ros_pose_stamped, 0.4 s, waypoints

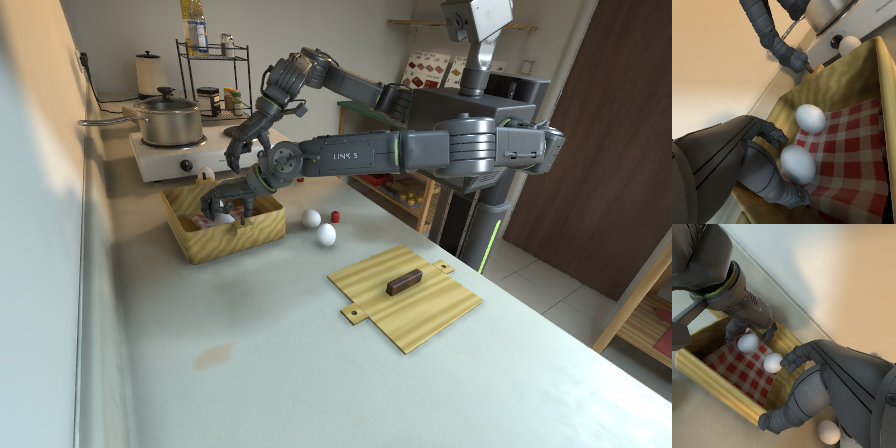R 607 -127 126, 0 0 -100, 100 4 0, 64, tips 13 1 105, 20 77 106, 5 78 106, -8 34 55, -18 32 50. L 696 -44 52, 25 -12 -96, -72 64 -27, 63, tips 13 -2 105, 20 -77 106, 5 -78 105, -9 -34 55, -18 -34 47. Base. Camera 838 552 403, -49 -70 -52, -84 54 7
right_pose: {position: {x: 0.6073, y: -0.1265, z: 0.1260}, orientation: {x: -0.693, y: -0.721, z: -0.001, w: 0.001}}
right_gripper: {position: 0.0636}
right_thumb: {thumb_x: 0.0127, thumb_y: 0.0012, thumb_z: 0.1046}
right_index: {index_x: 0.0202, index_y: 0.0772, index_z: 0.1056}
right_middle: {middle_x: 0.0054, middle_y: 0.0776, middle_z: 0.1056}
right_ring: {ring_x: -0.0084, ring_y: 0.0337, ring_z: 0.0554}
right_little: {little_x: -0.0180, little_y: 0.0325, little_z: 0.0502}
left_pose: {position: {x: 0.6964, y: -0.0441, z: 0.0516}, orientation: {x: -0.410, y: 0.901, z: -0.107, w: 0.089}}
left_gripper: {position: 0.0630}
left_thumb: {thumb_x: 0.0128, thumb_y: -0.0020, thumb_z: 0.1049}
left_index: {index_x: 0.0202, index_y: -0.0774, index_z: 0.1057}
left_middle: {middle_x: 0.0053, middle_y: -0.0777, middle_z: 0.1053}
left_ring: {ring_x: -0.0085, ring_y: -0.0336, ring_z: 0.0546}
left_little: {little_x: -0.0184, little_y: -0.0338, little_z: 0.0475}
base: {forward: 0.0000, left: 0.0000, turn_left: 0.000}

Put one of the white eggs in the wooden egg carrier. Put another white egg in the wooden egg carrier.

right_pose: {position: {x: 0.5660, y: -0.0296, z: 0.1110}, orientation: {x: -0.694, y: -0.720, z: -0.002, w: 0.001}}
right_thumb: {thumb_x: 0.0128, thumb_y: 0.0015, thumb_z: 0.1046}
right_index: {index_x: 0.0201, index_y: 0.0774, index_z: 0.1055}
right_middle: {middle_x: 0.0053, middle_y: 0.0777, middle_z: 0.1056}
right_little: {little_x: -0.0177, little_y: 0.0329, little_z: 0.0499}
left_pose: {position: {x: 0.6962, y: -0.0035, z: 0.1282}, orientation: {x: -0.411, y: 0.901, z: -0.108, w: 0.087}}
left_gripper: {position: 0.0643}
left_thumb: {thumb_x: 0.0128, thumb_y: -0.0008, thumb_z: 0.1049}
left_index: {index_x: 0.0202, index_y: -0.0773, index_z: 0.1055}
left_middle: {middle_x: 0.0053, middle_y: -0.0772, middle_z: 0.1054}
left_ring: {ring_x: -0.0086, ring_y: -0.0336, ring_z: 0.0551}
left_little: {little_x: -0.0183, little_y: -0.0336, little_z: 0.0490}
base: {forward: 0.0000, left: -0.0001, turn_left: 0.000}
